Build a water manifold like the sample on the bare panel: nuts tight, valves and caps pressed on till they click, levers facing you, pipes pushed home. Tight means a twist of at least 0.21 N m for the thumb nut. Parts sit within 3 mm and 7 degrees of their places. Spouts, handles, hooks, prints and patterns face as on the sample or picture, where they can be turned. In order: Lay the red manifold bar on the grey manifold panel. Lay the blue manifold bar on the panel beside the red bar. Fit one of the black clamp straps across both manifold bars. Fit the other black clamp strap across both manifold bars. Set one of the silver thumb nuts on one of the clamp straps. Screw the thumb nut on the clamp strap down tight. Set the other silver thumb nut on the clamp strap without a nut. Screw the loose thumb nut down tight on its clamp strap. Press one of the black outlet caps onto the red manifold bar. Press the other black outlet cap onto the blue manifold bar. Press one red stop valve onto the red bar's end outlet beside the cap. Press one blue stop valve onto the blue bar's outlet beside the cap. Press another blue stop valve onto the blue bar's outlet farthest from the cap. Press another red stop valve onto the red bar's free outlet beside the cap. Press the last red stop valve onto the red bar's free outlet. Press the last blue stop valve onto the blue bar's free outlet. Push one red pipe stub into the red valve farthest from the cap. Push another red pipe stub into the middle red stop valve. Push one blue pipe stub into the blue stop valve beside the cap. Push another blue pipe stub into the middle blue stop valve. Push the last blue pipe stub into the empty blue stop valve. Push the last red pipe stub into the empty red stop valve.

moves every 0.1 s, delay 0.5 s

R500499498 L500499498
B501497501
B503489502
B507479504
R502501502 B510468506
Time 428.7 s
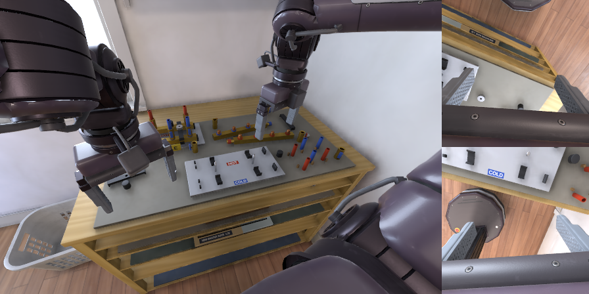C542 R535574350500600500583500556110e584498291 L461574302500600500417500444110e433484225

B512460508
B514454509
B516450510
B516448511
B516449511
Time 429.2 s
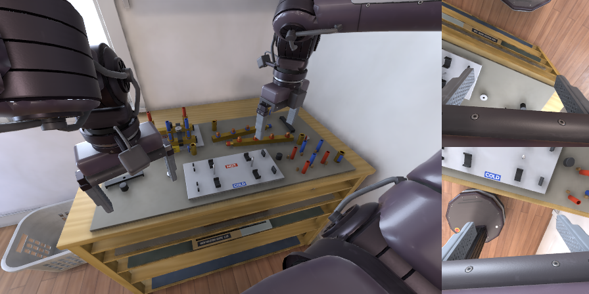C542 R535573350500600500583500556110e583498290 L461574302500600500417500444110e433484225

B515452510
B514457508
B511464507
B508473506
B505482504
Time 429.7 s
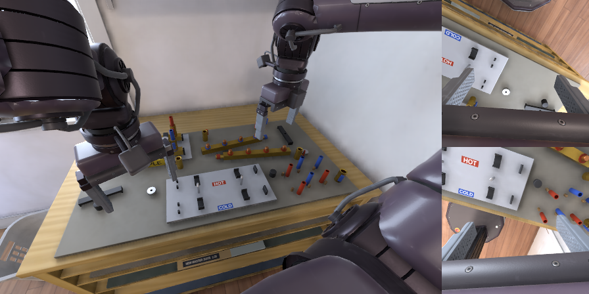C542 R535574350500600499583501556110e583498291 L461574302500600500417500444110e433484225

hold
hold
hold
hold
hold
